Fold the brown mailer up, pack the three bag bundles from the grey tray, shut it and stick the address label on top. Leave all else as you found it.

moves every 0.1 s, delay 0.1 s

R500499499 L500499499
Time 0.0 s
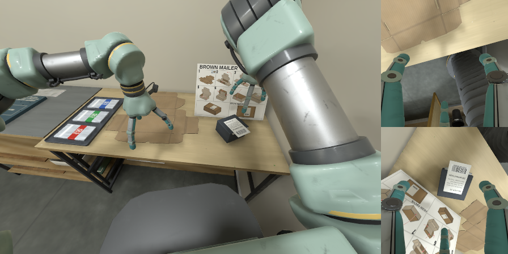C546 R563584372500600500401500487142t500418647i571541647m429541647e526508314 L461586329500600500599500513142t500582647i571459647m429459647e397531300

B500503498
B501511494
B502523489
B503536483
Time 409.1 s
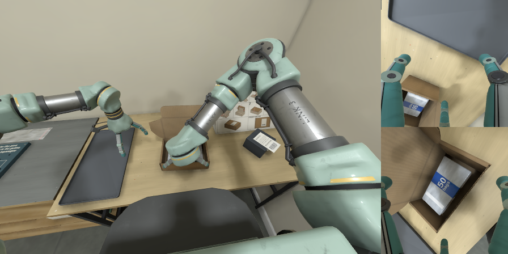C545 R493626333499583556503556417142t500397632i589551633m410551633e541533328 L427621349500600499411500546142t500581646i569460647m430460647e386548295

R499516522509499501500 L520498518
R501519512505500500500 L524498506
R501520505e493518502 L525498499
R501514500501500500500 L517499490500499500500
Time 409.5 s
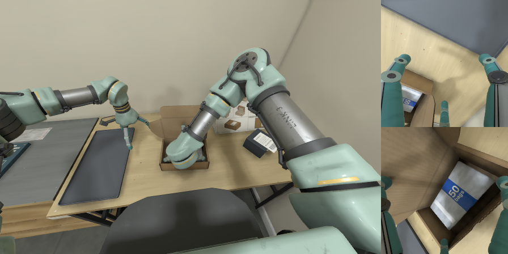C546 R492632339498578562503562422142t500397632i589551633m410551633e537539328 L433620354500600500411500546142t500581646i569460647m430460647e391548299

R501507499 L507499482500498500500
L501499474500496500500
L502498470500495500500
L508499468500494500500
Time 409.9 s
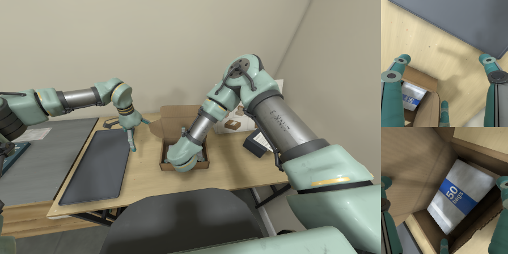C546 R492635339498578563504563423142t500397632i589551633m410551633e536540329 L436620348500600500410500543142t500581647i569460647m430460647e388549297

L514499468500494500500m501499500
L520499470500493500500
Ri500501499 L525499473500493500500m501498500
Ri500502499 L529499478500493500500
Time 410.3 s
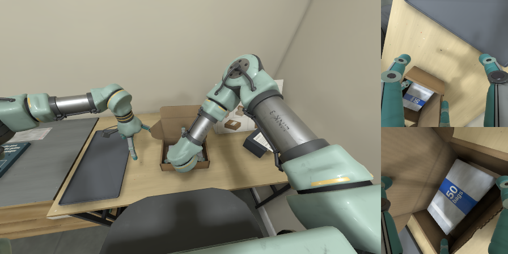C545 R492635340498577563504563423142t500397632i589551633m410551633e536540329 L442620337500600500406500534142t500581646i569460647m429461647e386549295

Ri501502499 L532499483500494500500m502498500
L534498490500494501500m502497500
L535498496500494500500e524500518
Rt500499500 L534499503500494500500m501495499
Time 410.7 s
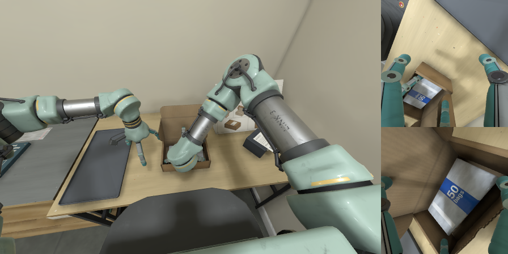C545 R493635340498577563504563423142t500397632i590552633m410551633e536540329 L451620333500600500404500527142t500581646i569460647m431462647e392550300

L532499508500494500500
L527499513500494500500m499495498
Ri500499500m499501498 L523498516500494500500m497496498
Rt500501500 L517498518500495500500m496496498
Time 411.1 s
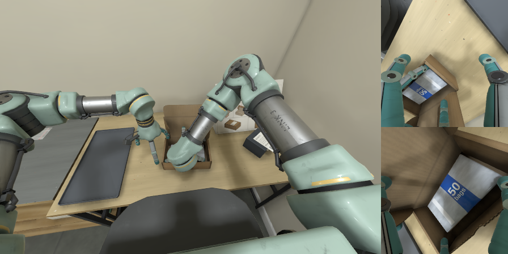C545 R492635340498578563504563422142t500396632i590552633m412551635e536540329 L461620336500600500402500520142t500581647i569460647m434460647e400550305

Rm498502497 L513498517500495500500m495497498
L508499514m494497498
Rm497502498 L505499509501497500500m494498498
Rm497503497 L502498505m493499498
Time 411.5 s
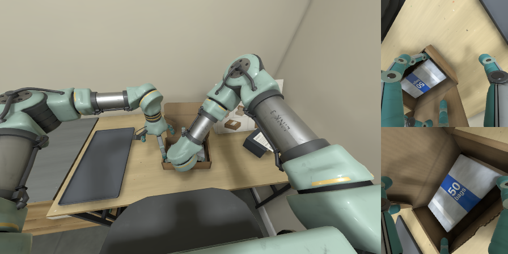C546 R492634340498578563503563422142t500397632i589551633m412550634e536540329 L465620341500600499401500514142t500581647i569460647m433458647e405551308

Rm496503497 L500498500
L496498491500502500500m494500498
L490499481500505500500m494500498
L480499474500508500500m495501499
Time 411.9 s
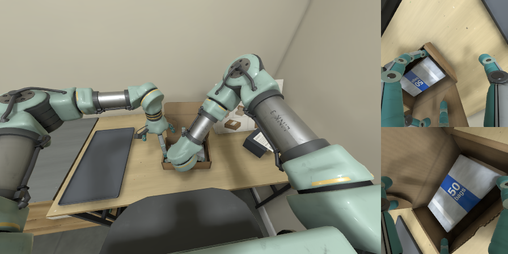C546 R492635340498578563503563422142t500397632i589551633m411551634e536540329 L464620340500600500401500516142t500581647i569460647m429458646e403550307

L470499473500509500500
Rm496503497 L462499480500510500500
L459498489500510500500m500501500
Rm497502497 L470499496m503501501
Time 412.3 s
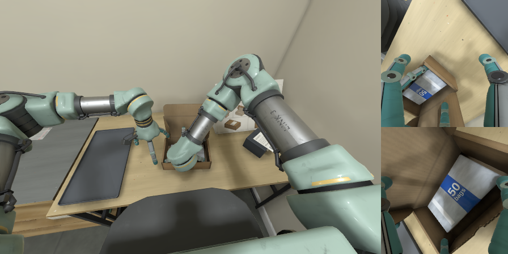C545 R492634340498578563503563422142t500397632i589551633m410552633e536540329 L454620333500600500403500526142t500581646i569460647m426459645e392550300

L485499498m504501501
hold
hold
L501498499
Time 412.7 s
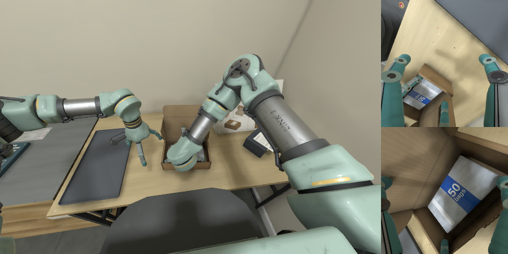C545 R492635340498578563504563422142t500397632i589551633m410552632e536540329 L449620333500600500404500530142t500581646i569460647m430460647e389549298

Rm499500499
Rm500499500
R502499500
L502498499
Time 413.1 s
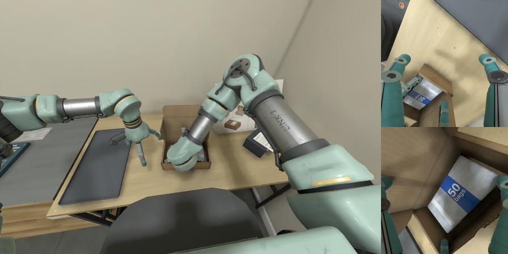C545 R492634340498578563504563422142t500397632i589551633m411552633e536540329 L448620333500600500404500530142t500581646i569460647m430460647e389549298

hold
R502499499 L502498499
hold
hold
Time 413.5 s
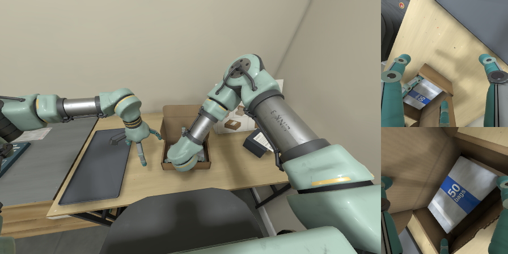C545 R493635340498578563504563422142t500397632i589551633m411551633e537540329 L449620333500600500404500529142t500581646i569460647m430460647e389549298

hold
L490498497500504500500t500491500i493504500m508504500
L480494497500508500500t500488500i490506500m511506500
L477482504500514500500t500489500i491505500m510505500
L483469515500517500500t500492500i491505500m509505500
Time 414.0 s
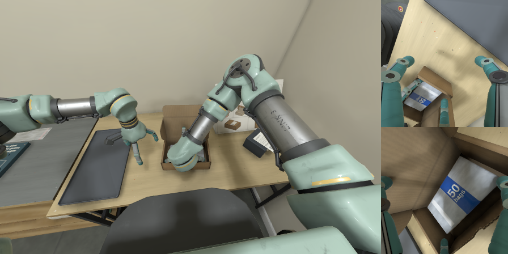C545 R493635340498578563504563422142t500397632i589551633m411551633e537540329 L443618333500600500407500537123t500570647i560465647m440465647e385548294

L491457526500521500500t500494500i491505500m510506500
L497452532500522500500t500495500i491505500m510506500
L500449534500523500500t500494500i491505500m509506500
L501450534500523500500t500493500i491505500m509505500
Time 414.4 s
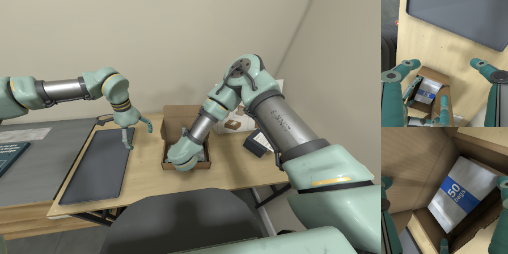C545 R493635340498578563504563422142t500397632i589551633m411551633e537540329 L441603343500600500420500560102t500563647i550471647m451472647e389537295

L506454532500523500500t500492500i492505500m504502500
L513461530501523500500t500492500i497502500m504502500
L524469528501523501500t500492500i497502500
L532476526501523501500t500502500i497502500m504502500
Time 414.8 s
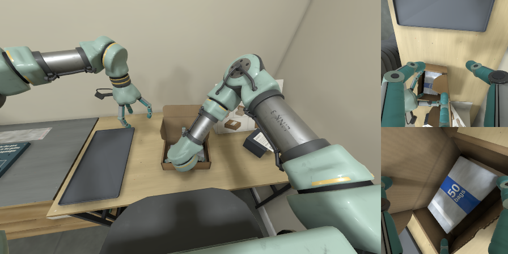C545 R493635340498578563504563422142t500397632i589551633m411551633e537540329 L444589354501600500439501579087t500553647i544475647m456475647e399528300

L537481526500523501500t500499500i491505499m509505499
L538482525500522500500t500497500i500500499m501500500
L538482525500522500500i497502499m503502499
L538482525501522500500i504498500m496498500
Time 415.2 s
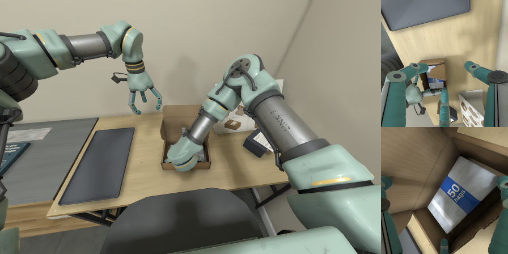C546 R493635340498578563504563422142t500397632i589551633m411551633e536540329 L456583363500600499463501593079t500550647i540477646m460477647e415524306

L540485522501522500500
L543487519501520500500
L551492513501516500500
L559497507501512500500
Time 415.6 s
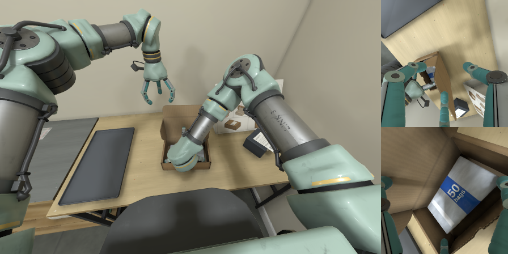C546 R493635340498578563504563422142t500397632i589551633m411551633e536540329 L471578371500600500487500599081t500549647i542476647m458476646e434523311

Rt500499500 L562502503500509500500
L558506500500507500500
L542515499501505500500
L524522495
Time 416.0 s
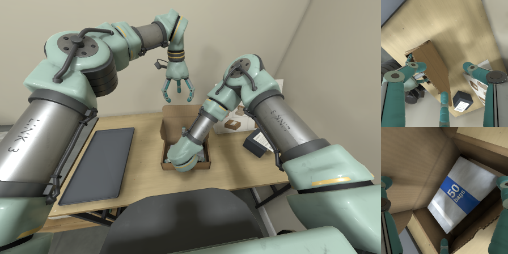C546 R492635340498578563504563422142t500397632i589551633m411551633e536540329 L492582372499600500497500600082t500549647i542476647m458476646e453527313

L509520490
L501510483
L499502476500500499500
L500499472i500499500
